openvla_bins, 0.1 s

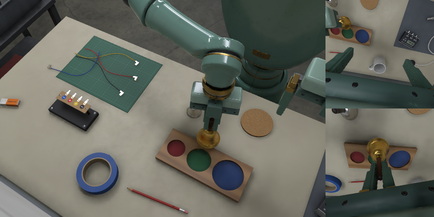R 122 41 737, 1 67 74, 98 15 -15, 11. L 268 23 509, 5 51 86, 86 41 -30, 110. Camera 788, -5 -52 -86

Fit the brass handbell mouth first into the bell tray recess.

128 128 128 128 128 128 0 128 128 128 128 128 128 255
